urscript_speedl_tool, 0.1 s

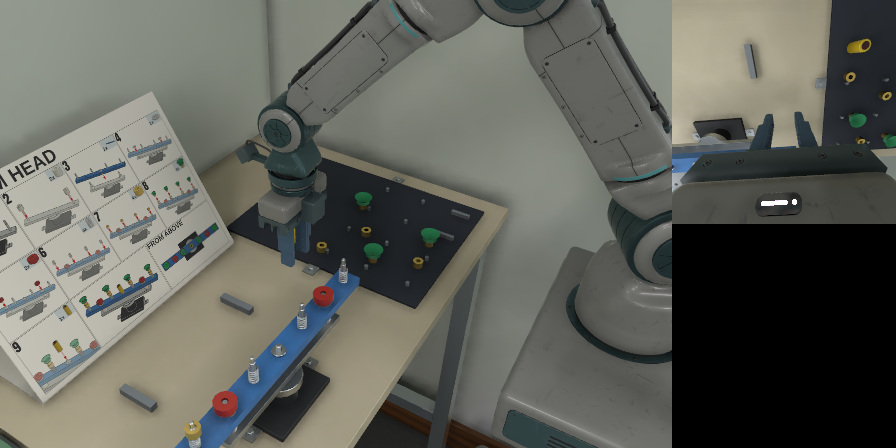R -50 631 762, 1 100 -1, 52 0 86, 30. Base. Camera 738, 1 60 80, 100 -2 0

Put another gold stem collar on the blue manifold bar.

speedl(in_tool([0.064, 0.221, 0.067, 0.07, 0.07, -0.01]), a=5)
rq_move(186)
set_base([0.000, 0.000, 0.00])
